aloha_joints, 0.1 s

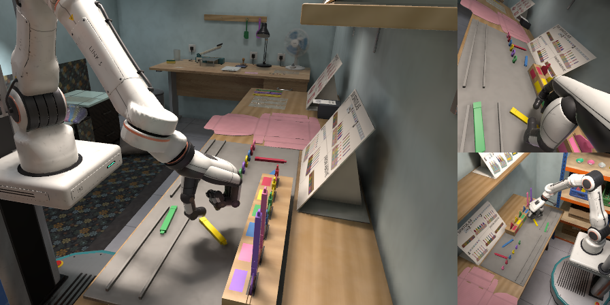R joints 27 21 113 -111 -56 82, 578 -103 865, 3 1 -100, 67 74 3, 10, tips 24 44 155, 25 89 157, 9 62 105, -14 57 94, -31 56 85. Torso joints 472. Base. Camera 743 -712 1315, -18 89 -42, 98 21 3
[0.467, 0.368, 1.966, -1.941, -0.979, 1.430, 0.07, 0.024, 0.044, 0.155, 0.025, 0.089, 0.157, 0.009, 0.062, 0.105, -0.014, 0.057, 0.094, -0.031, 0.056, 0.085, 0.472, 0.000, 0.000, 0.000]

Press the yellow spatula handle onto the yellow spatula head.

[0.444, 0.375, 1.979, -1.965, -0.935, 1.465, 0.07, 0.024, 0.044, 0.155, 0.025, 0.089, 0.157, 0.009, 0.062, 0.105, -0.014, 0.057, 0.094, -0.030, 0.056, 0.085, 0.472, 0.000, 0.000, 0.000]
